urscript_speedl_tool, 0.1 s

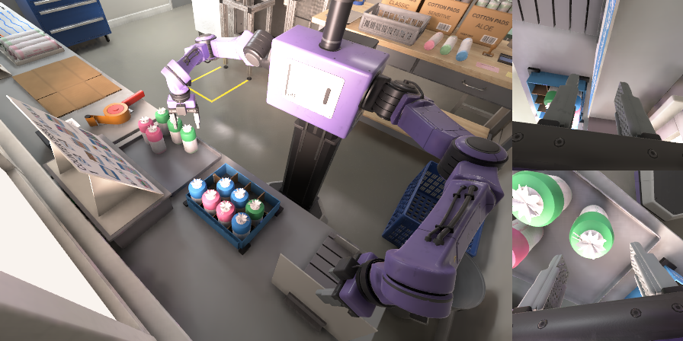R -242 652 762, 0 100 -1, 100 0 10, 75. L 179 537 141, -25 95 21, -64 0 -77, 45. Base. Camera 808, 4 77 63, 100 -5 0

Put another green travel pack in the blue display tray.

speedl(in_tool([0.006, -0.001, 0.000, 0.00, 0.00, 0.00]), a=5) # right
rq_move(51) # right
speedl(in_tool([0.000, 0.000, 0.000, 0.00, 0.00, 0.00]), a=5) # left
rq_move(134) # left
set_base([0.000, 0.000, 0.00])
